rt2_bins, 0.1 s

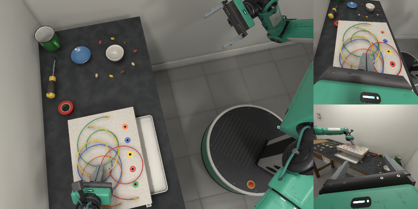R 486 -20 1074, 40 91 -7, 87 -36 34, 110. L 577 572 936, 40 -65 -65, -85 -52 0, 1. Camera 391 508 1746, 17 -27 -95, -84 -54 0

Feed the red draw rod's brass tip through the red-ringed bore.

0 128 128 128 128 128 128 0 125 129 131 128 128 128 255
